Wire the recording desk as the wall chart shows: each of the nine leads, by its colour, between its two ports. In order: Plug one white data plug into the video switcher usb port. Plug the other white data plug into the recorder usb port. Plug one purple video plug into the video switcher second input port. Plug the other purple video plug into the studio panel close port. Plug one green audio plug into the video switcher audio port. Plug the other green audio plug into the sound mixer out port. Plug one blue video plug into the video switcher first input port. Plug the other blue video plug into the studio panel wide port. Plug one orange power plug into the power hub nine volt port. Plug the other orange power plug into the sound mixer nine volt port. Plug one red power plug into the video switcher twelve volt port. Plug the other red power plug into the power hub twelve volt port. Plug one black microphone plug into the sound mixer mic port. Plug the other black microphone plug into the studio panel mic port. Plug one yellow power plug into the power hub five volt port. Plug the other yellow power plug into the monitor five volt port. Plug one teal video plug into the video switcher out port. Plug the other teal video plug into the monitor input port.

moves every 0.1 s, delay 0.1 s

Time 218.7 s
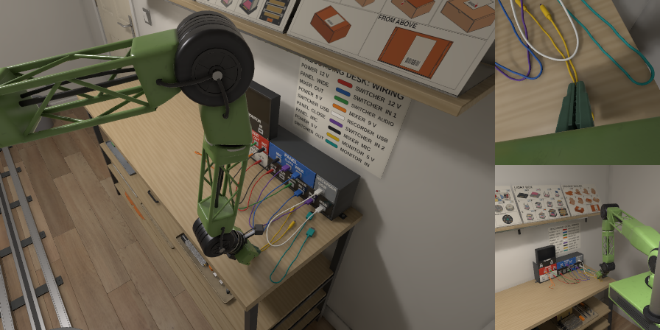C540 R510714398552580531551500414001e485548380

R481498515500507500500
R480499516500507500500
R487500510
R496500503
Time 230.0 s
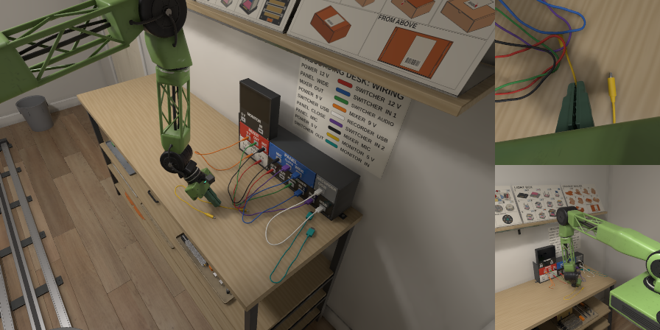C540 R474714444558579480467501406001e440548460

R468501513
R468501513499502500500
R469501512
R473501511
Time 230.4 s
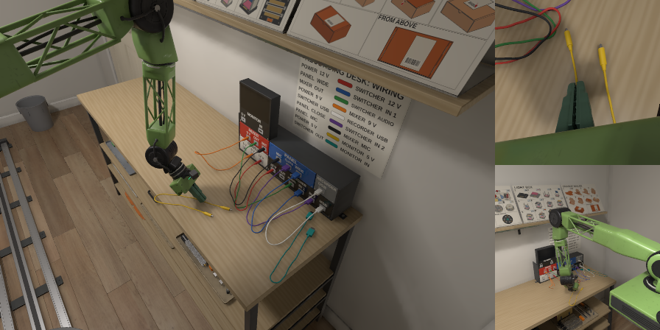C540 R459714450557579479465500406001e429549470

R479501508500501500519
R488501505
hold
hold
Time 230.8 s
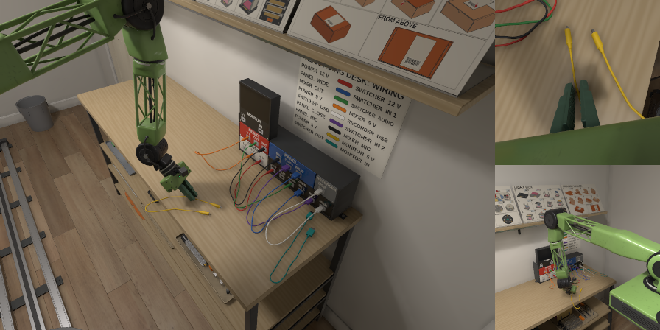C540 R453715452557579478464500407021e424549474

R500498500
R501490500
R505481498
R516480493
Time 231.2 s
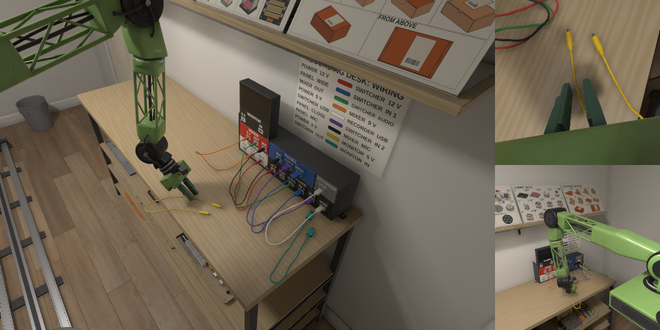C540 R454710452557579478464500407020e424545473

R527484489
R534488487
R534491486
R529494488
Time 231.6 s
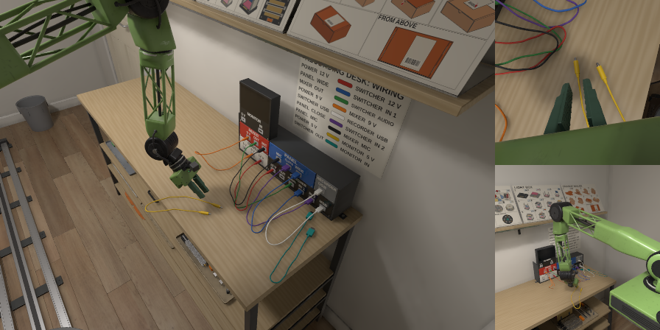C540 R468704447557579478464500407020e434538463

R521496492
R511498496
hold
hold
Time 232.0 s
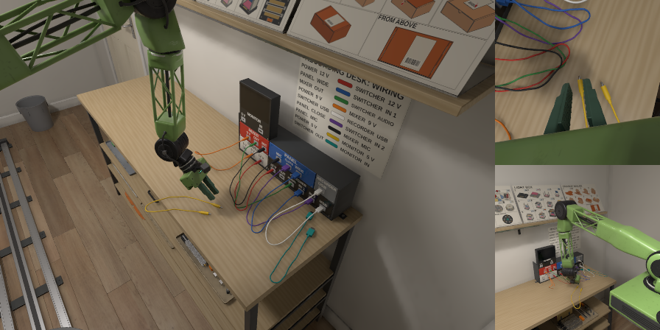C540 R474703444557579478464500407020e438537458

hold
R501508500501501500500
R502516499501503500500
R502519498500504501500
R501518498500503501500
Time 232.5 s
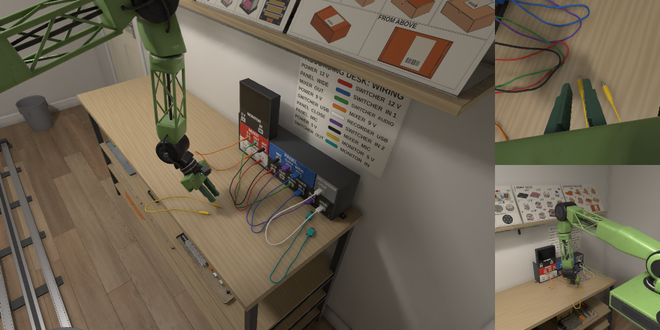C540 R474708444556580477462501408020e440543459

R501515499500502500500
R501512500
R500508500
R500504500
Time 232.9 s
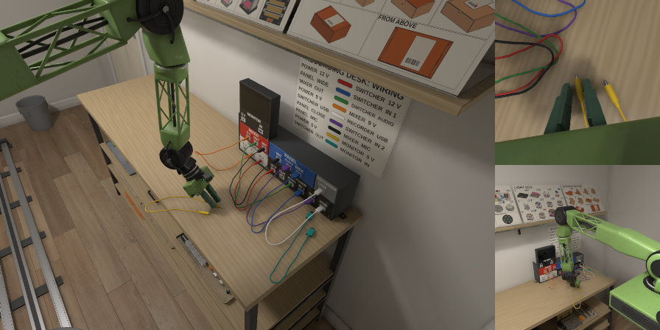C540 R475714444555580475459500409020e440548460

R500501500
hold
hold
R500500500500500500480
hold
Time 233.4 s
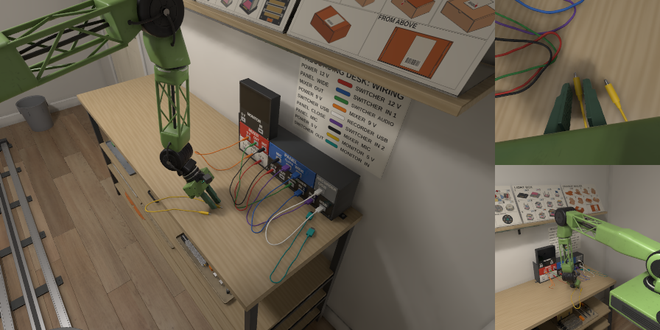C540 R475715444555580476459500409020e440548460

hold
hold
hold
hold
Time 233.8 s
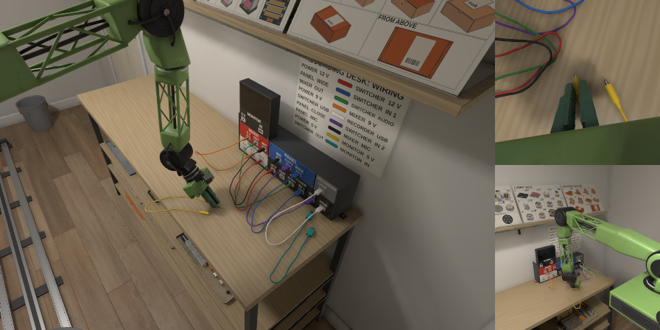C540 R475715444555580475459500409009e440548460

R500498500
R498487502500499500500
R496474506500497500500
R492464512500492500500
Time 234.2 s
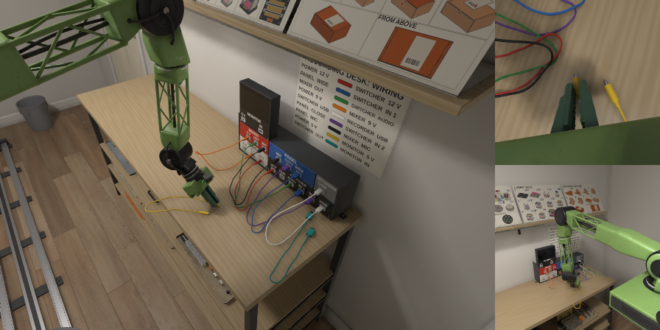C540 R474711444556580476460500408009e439542460

R488459518500488500500
R486458523500487500500
R487459527500486500500
R491462534500485500500
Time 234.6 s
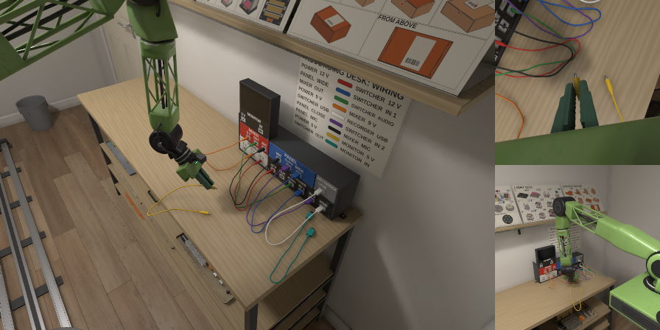C540 R469692453559580487478501403009e430524461

R495467539500484500500
R501474545500483500500
R507482550500483500500
R511491551500484500500
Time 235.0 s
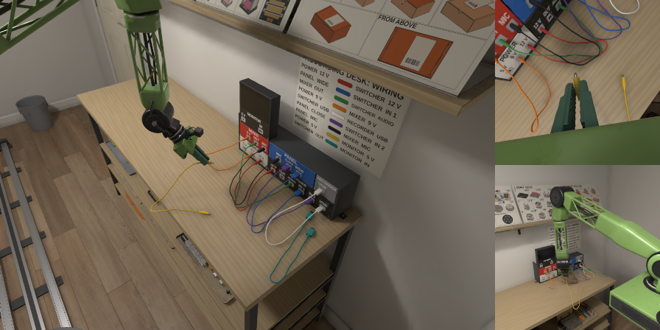C540 R467679472561580502503500400009e422513463

R514497552501483500500
R517503551501483500500
R519510549500483500500
R520519546500483500500
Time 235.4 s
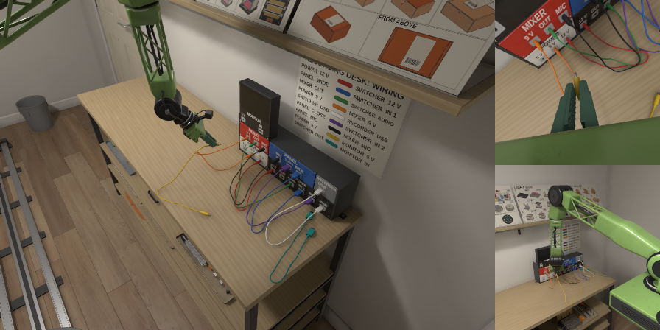C540 R474679494558580516527500404009e421516465

R520526540501483500500
R520534532501484500500
R519540526501485500500
R518544521501486500500
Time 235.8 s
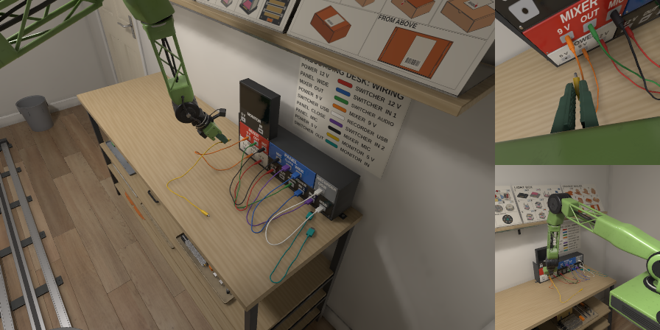C540 R482691511552580530550499414009e428532467

R519542517501487500500
R518532515501491500500
R516520513501496500500
R509510507
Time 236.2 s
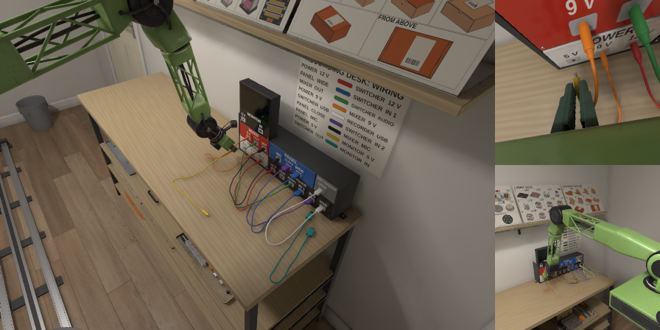C540 R490707519547580538564500423009e434548466

R503504501500499500500
R501500500
hold
hold
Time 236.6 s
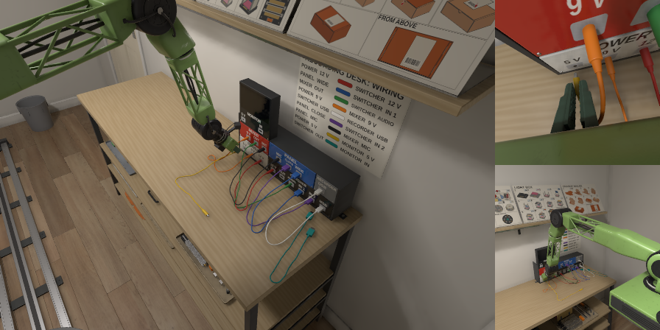C540 R491708521546580539564500424009e434549466

hold
R504501502500501501500
R508502504
R507502504
R506501504
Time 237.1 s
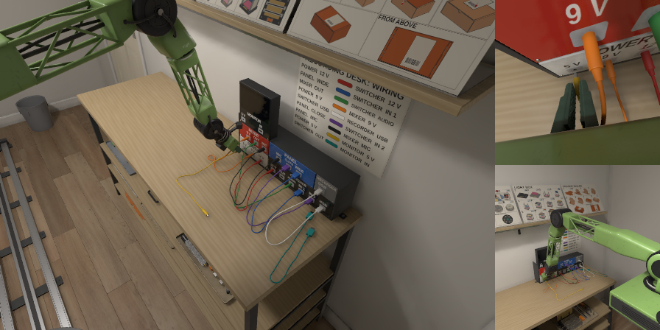C540 R494709522546580539564501423009e435551466

R506500504
R507500505
R507500506
R507501506500501499500
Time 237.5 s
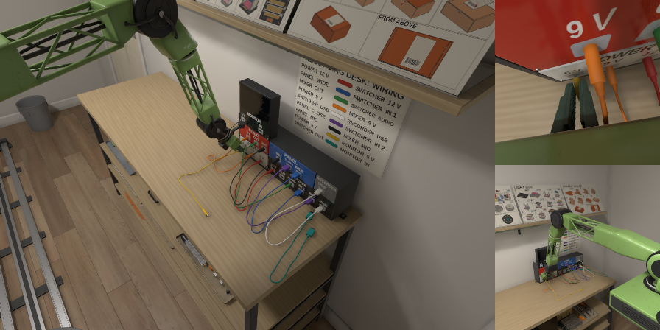C540 R495709523545581538564501423009e435551466

R507501505
R504500503
R501500501
R499500499501500499500
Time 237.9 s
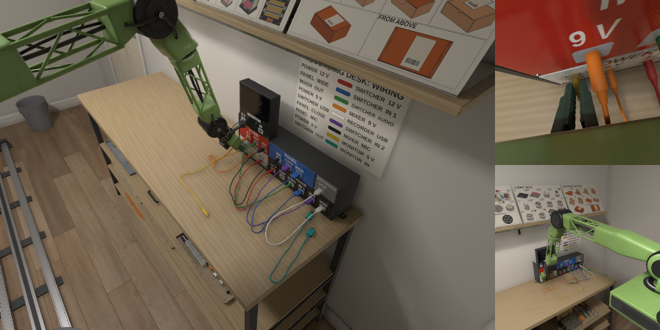C540 R496709523546581537563500423009e435552466

R498500499
hold
hold
R498500498500500500511
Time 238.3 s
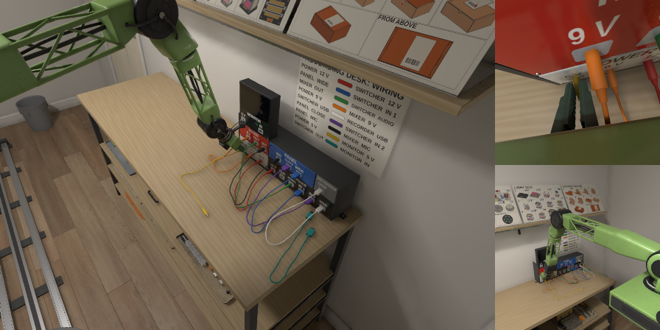C540 R496709523547580538563500423009e435552466

hold
hold
hold
R496495497
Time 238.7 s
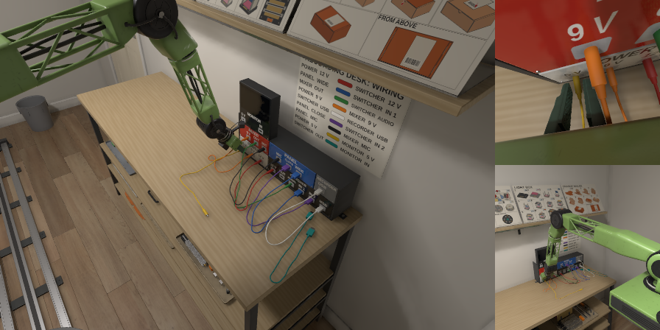C540 R495709523547580538563500423020e435552466

R488485491500501500500
R480482483500505500500
R476487477500512501500
R473495474500517501500
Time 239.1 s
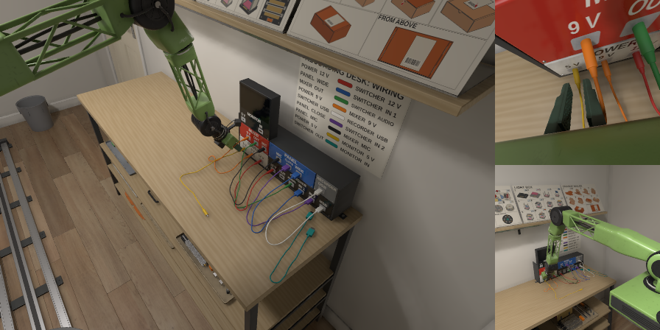C540 R489703517549580536559500419020e431542467

R473498474499519500500
R473500474499519500500
R474502475500519501500
R476501474500519501500
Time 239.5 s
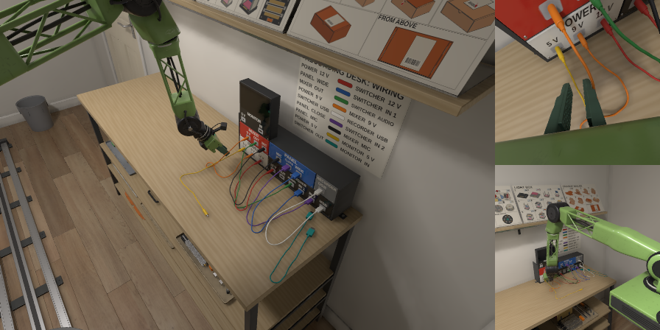C540 R477702506556580521534501406020e424539472

R478500473499519500500
R480501472499519500500
R482501471499518501500
R485500469500518501500
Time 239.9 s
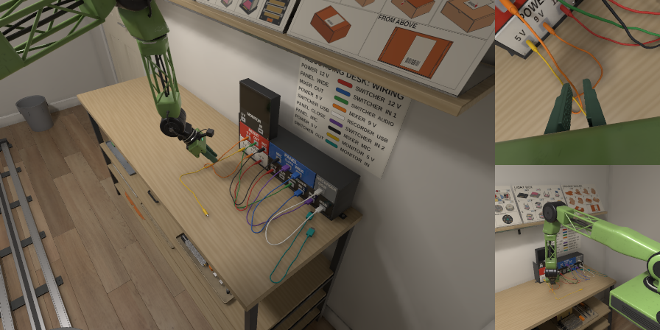C540 R469702495559581507510501400020e420537475

R486501468500519500500
R489501467499519500500
R491501466499519501500
R495501466500519501500
